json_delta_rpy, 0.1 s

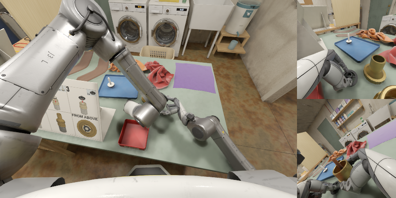R 465 -70 76, 25 92 -31, 97 -26 0, 56, tips 13 18 133, 25 90 138, 7 92 135, -11 46 61. L 483 49 29, 41 -21 -89, -44 -90 0, 11, tips 15 -30 134, 17 -66 135, 7 -49 68, -11 -46 60. Camera 128 -4 592, 59 -2 -80, -3 -100 0

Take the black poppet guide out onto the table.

{"right": {"grip": 0.40}, "left": {"position": {"x": 0.0, "y": -0.1, "z": 16.0}, "rotation": {"roll": 0.0, "pitch": -0.2, "yaw": -0.8}, "grip": 0.14, "thumb": {"thumb_x": 0.0, "thumb_y": 2.0, "thumb_z": 0.0}, "index": {"index_x": 0.2, "index_y": -3.0, "index_z": 0.1}}}
